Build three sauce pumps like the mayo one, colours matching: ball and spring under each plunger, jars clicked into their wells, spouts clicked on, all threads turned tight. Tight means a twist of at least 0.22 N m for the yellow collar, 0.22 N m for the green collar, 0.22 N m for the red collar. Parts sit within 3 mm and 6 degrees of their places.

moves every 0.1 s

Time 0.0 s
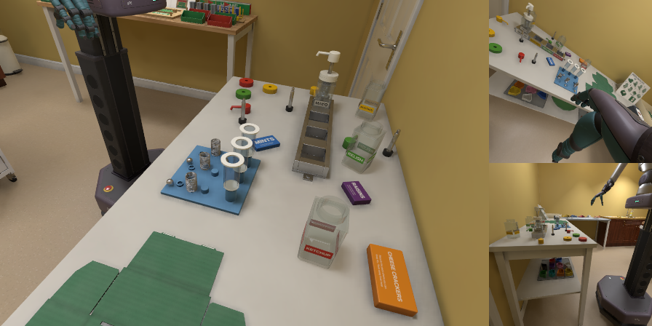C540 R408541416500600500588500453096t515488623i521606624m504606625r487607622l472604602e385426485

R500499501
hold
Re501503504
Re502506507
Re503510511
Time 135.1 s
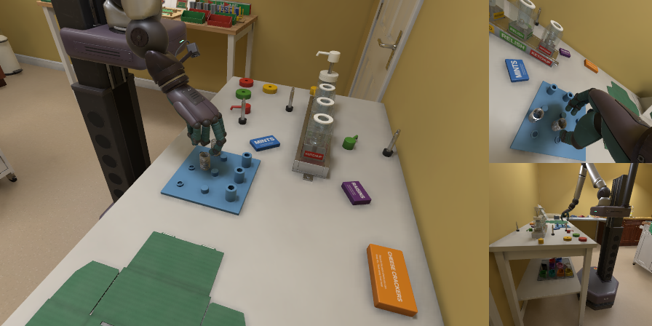C540 R486587373500600500588500453037t515521625i524573626m506573626r490540566l479539559e449452409

R500504501
R499510501
R500516501
R499519501
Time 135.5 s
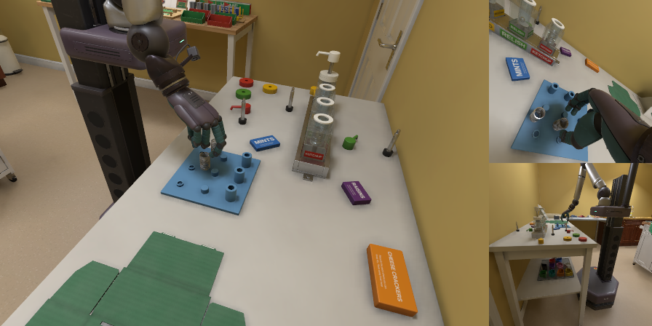C540 R486589373500600500588500453037t515521625i524573626m506573626r490540566l479539559e451454407

R499517501
R499512501
R499507501
hold
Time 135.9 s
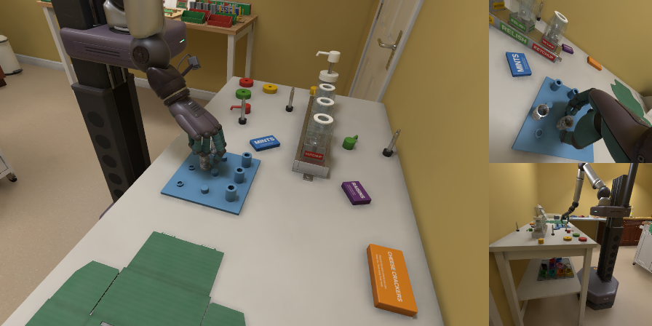C540 R486595373500600500588500453037t515521625i524573626m506573626r490540566l479539559e454458404

hold
hold
hold
Rt500507500i500494500m500494500
hold
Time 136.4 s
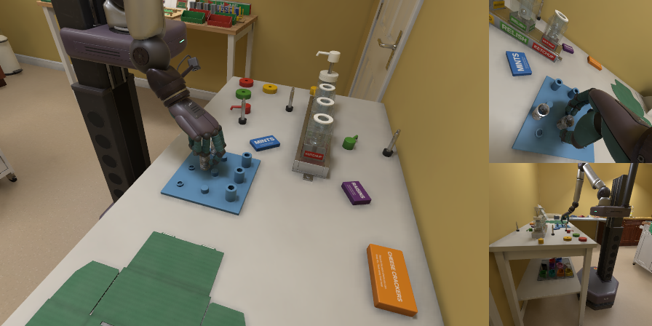C540 R486595373500600500588500453031t515524625i524570626m506570626r490540566l479539559e455458403

Rt500507500i500494500m500494500
Rt500506500i499494500m500494500
Rt500506500i500494500m500494500
Rt500506500i500494500m500494500
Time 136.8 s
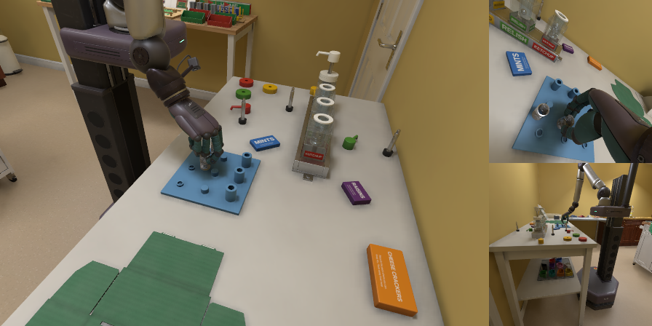C540 R486595373500600500588500453019t515529625i524563626m506564626r490540566l479539559e455458403

Rt500501499i500494500m500499499
Rt500506498i499498499m500496498
Rt501511497i499497499m500495498r500500498l500500499
Ri499499498r500500497l501500497
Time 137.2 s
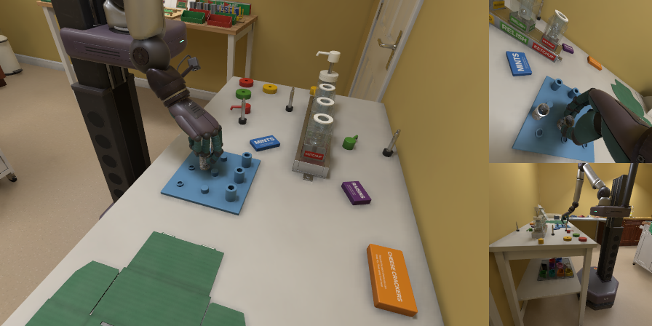C540 R486595373500600500588500453018t515530625i524562626m507564626r490540565l478539559e455458403

R500495501t500509498i500498499
R502487501t500508498r500500497
R508476504t500507498l500501498
R518465509r500501498
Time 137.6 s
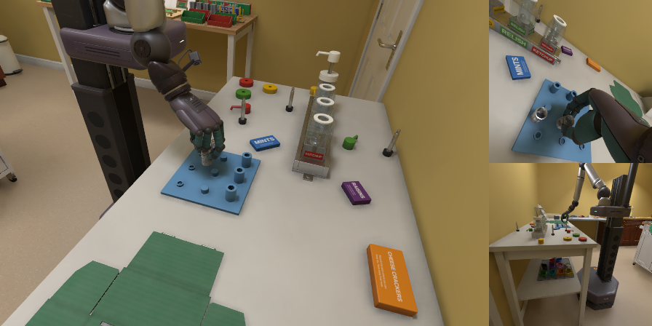C540 R488591374500600500588500453018t515530625i524562625m507564626r490540562l479540555e453456406

R531460515
R542461521t500508498r500501498l500501499
R550465524i499497499
R556470527l500500499
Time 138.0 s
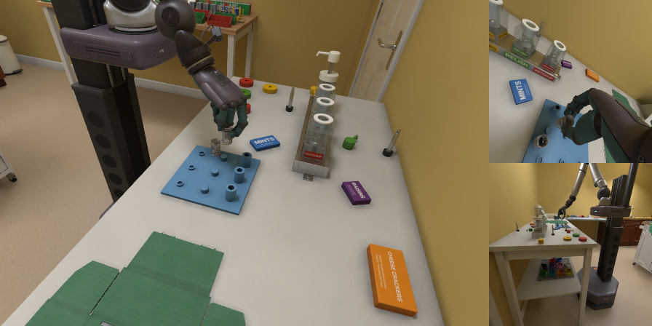C540 R499580380500600500588500453018t515530625i524562625m507564626r490541560l479541554e451448417

R558472527
R559474528t500509498m499494497r499501499
R559475528
R559475528l500500499
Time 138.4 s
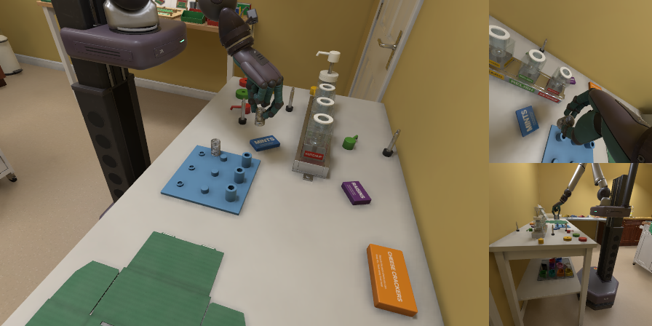C540 R520570390500600500588500453017t515530625i524562625m506564626r490542559l478540554e454445426

R559475528m500495498
R559474528
R558475528
R558475528m500494498r500500499
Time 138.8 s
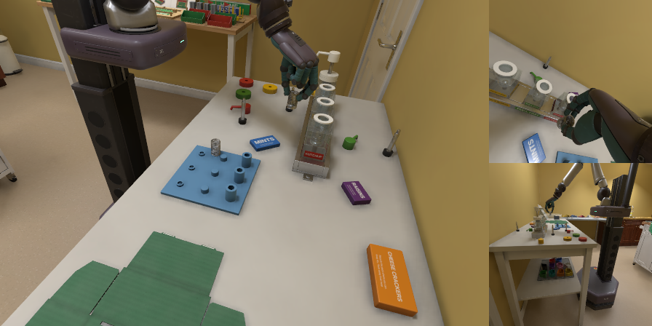C540 R537563398500600500588500453017t515530625i524562625m506564626r490542559l478540553e458445431

R558476527
R558478527
R550486523t500510497l501501499
R536499517
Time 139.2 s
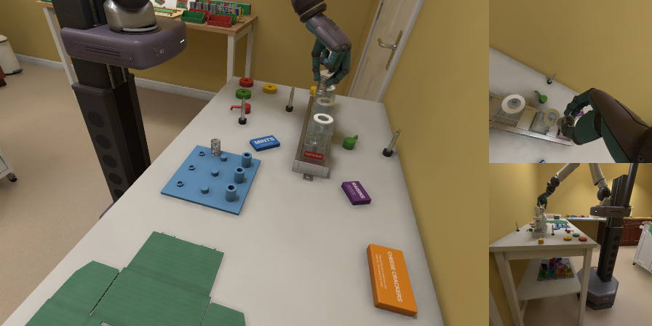C540 R557557409500600500588500453017t515530625i524562625m506564626r490542558l478541552e464447434

R520509510e520510501
R508513505
R502510501
R500506500
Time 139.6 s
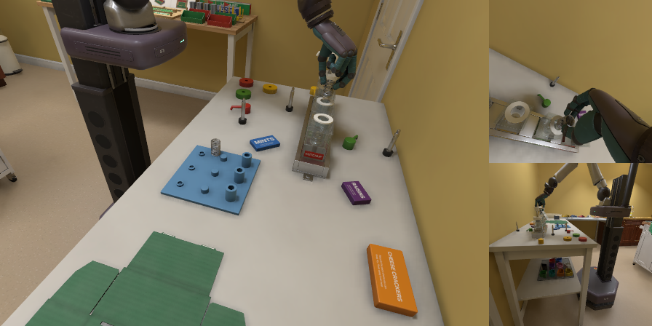C540 R560560411500600500588500453017t515531625i524562625m506564626r490542558l479541552e470449435

hold
hold
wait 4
R498499499
hold
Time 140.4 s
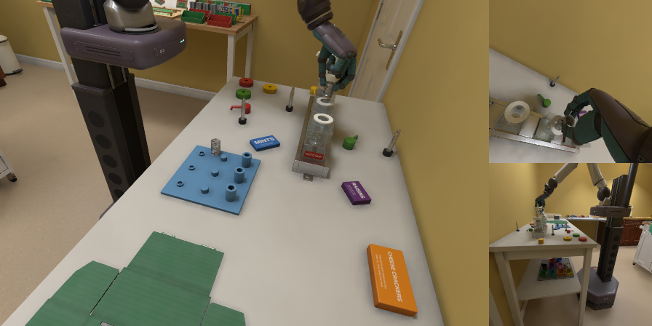C540 R560561410500600500588500453017t515531625i524562625m506564626r490542558l479541552e470450435

hold
hold
R501502500500500506500
R503504500500500512500
R505507500500500516500
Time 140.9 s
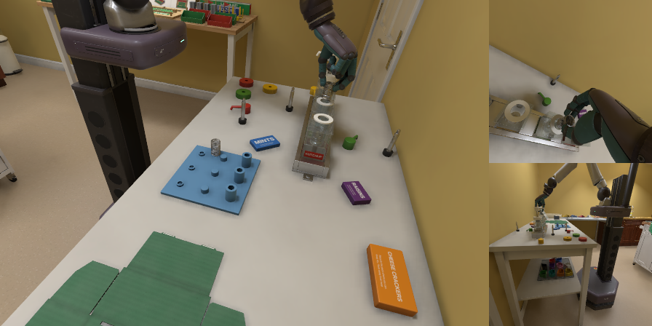C540 R560561410495600500588504453017t515531625i524562625m506564626r490542558l479541552e471451433

R505506500500500517500
R503505501501500512500
R502502501501500507500
R502500500
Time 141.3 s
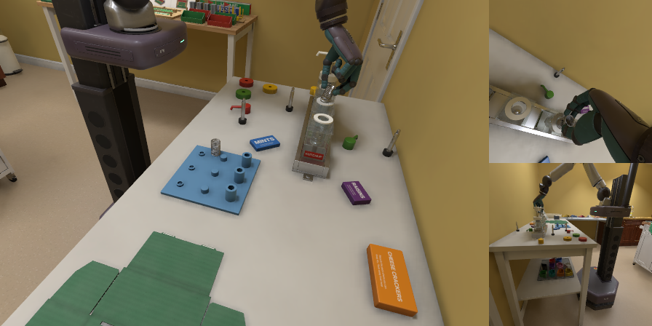C540 R562563410480598500587518453017t515531625i524562625m506564626r490542558l479541552e475455429

R502499501
R502499500
R501500500
R500502500
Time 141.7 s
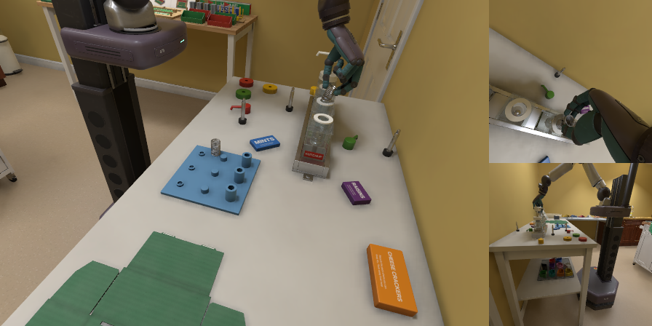C540 R562563411479598500586518453017t515531625i524562625m506564626r490542558l479541552e476455429

R499503500500500499500
R496503500499500494500
R492503500499500488500
R489502500499500484500
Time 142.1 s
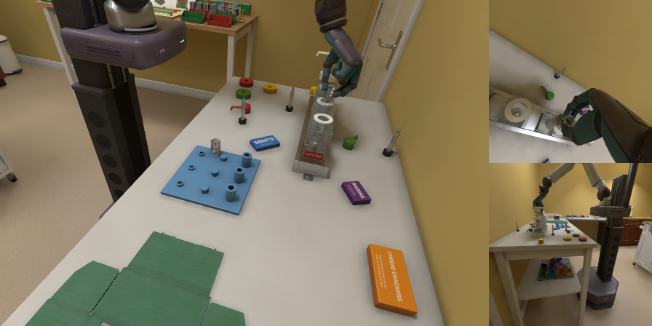C540 R562565411484599499587514453017t515531625i524562625m506564626r490542558l479541552e475454430

R488503500500500483500
R492507501501500487500
R495511502
R498509501t499509498i499496499
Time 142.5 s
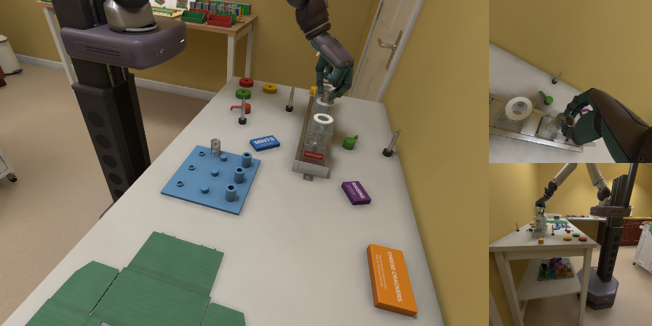C540 R560567411499600500588501453017t515531625i524562625m506564626r490542558l479541552e474452436

R499506501
hold
hold
hold
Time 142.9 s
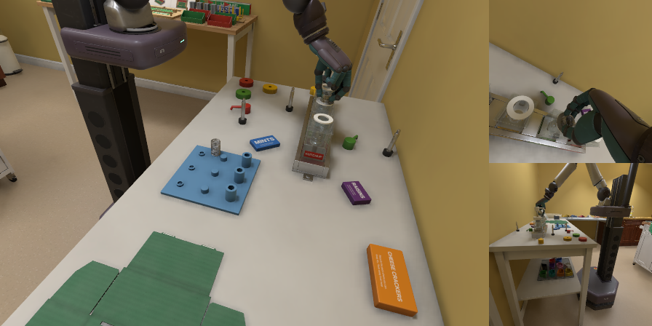C540 R560568411500600500588500453017t514530625i523561625m506564626r490542558l479541552e476452438

R499499500t501507498i500498499m500495498
R499497499t500502500i500499500m500498500
R499490499t500499500i500501500m500501500
R497482499t500497500i500503500m500503500
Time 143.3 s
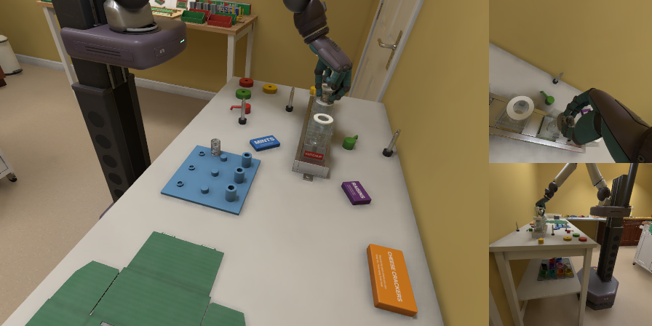C540 R560568411500600500588500453019t514529625i524562625m506564626r490542558l479541552e475452437

R487477496t500495500i500505500m500505500
R474477493t500490499i500511500m500510499r500498503l500499503
R458489488t500493499i500508500m500507499r500499505
R446503485m500504499r500499503
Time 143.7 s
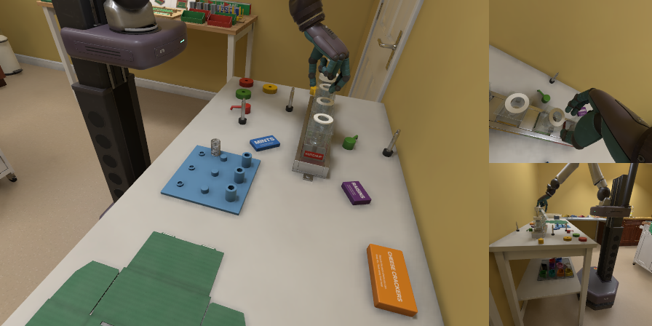C540 R554561409500600500588500453036t514521624i524571625m506573625r490541560l478540554e467447435

R439515483500499500500t501500500r500500502l501498503
R436520482i500501500m500499500r500500502l501498503
R435521482
R434521482r500500502l500500502
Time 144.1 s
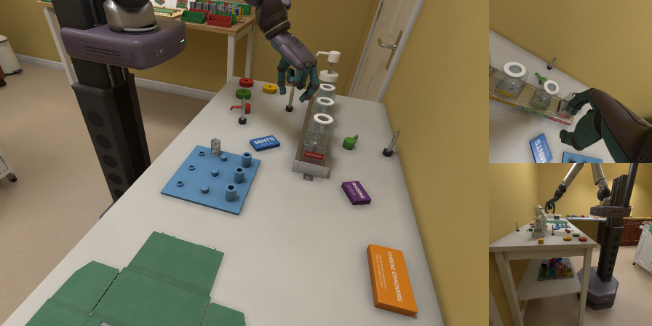C540 R537566403500600500589500454037t515521624i524572625m506573625r490541563l479539557e461444437

R434521482r500500502e498499504
R434521482r500500502e501501500
R434522482l500500501e502503494
R434521482e501504485
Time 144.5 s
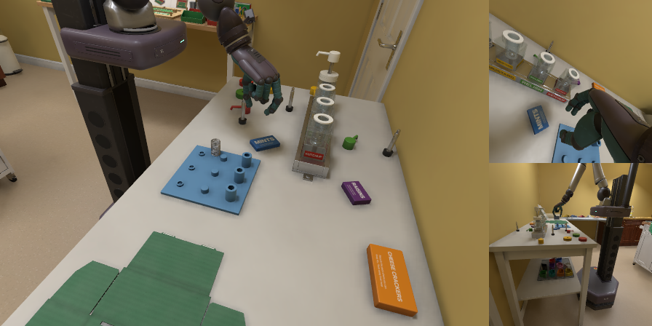C540 R514573395500600500589500454037t515521624i524573625m506573625r490541565l478539559e461444437

R435521482e501506479
R438521483e503508475
R452523488e510513474
R468525492499500501500e516517475
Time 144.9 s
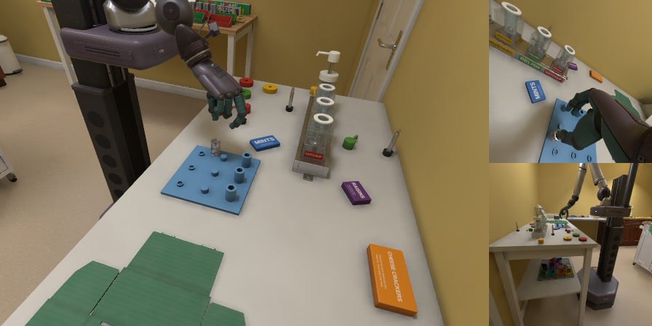C540 R495581389500600500589500454037t515521624i524573625m506573625r490541566l478539559e462447429

R484522496
R493517498
R497510500500500500500
hold
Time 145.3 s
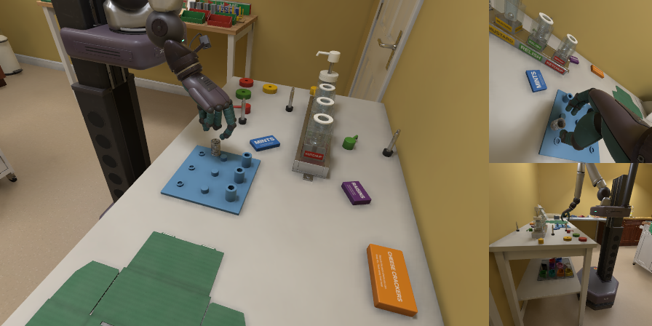C540 R491587388500600500589500454037t515521624i524573625m506573625r490541566l478539559e467452424

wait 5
R500500501
hold
hold
hold
R500504501
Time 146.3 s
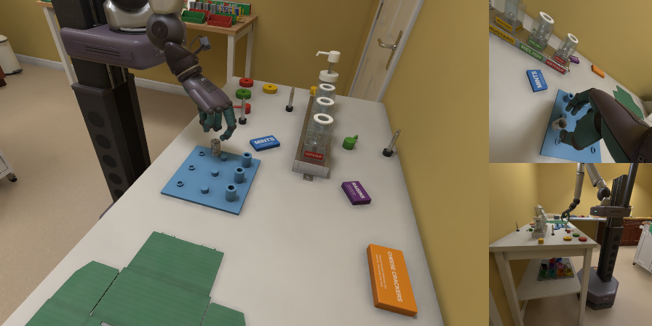C540 R491587388500600500589500454037t515521624i524573625m506573625r490541566l478539559e468452424

R500510500
R500516500
R500519500
R500516500
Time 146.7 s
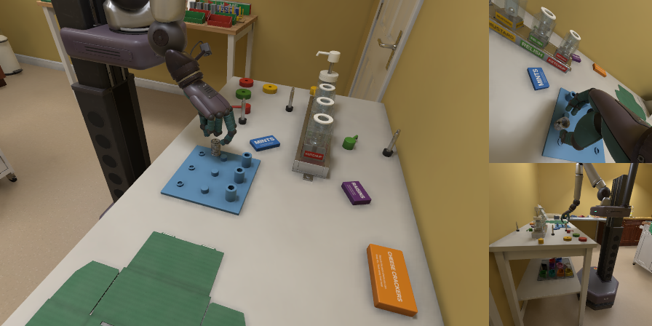C540 R491591388500600500589500454037t515521624i524573625m506573625r490541566l478539559e472456421

R500512500
hold
R498503501
hold
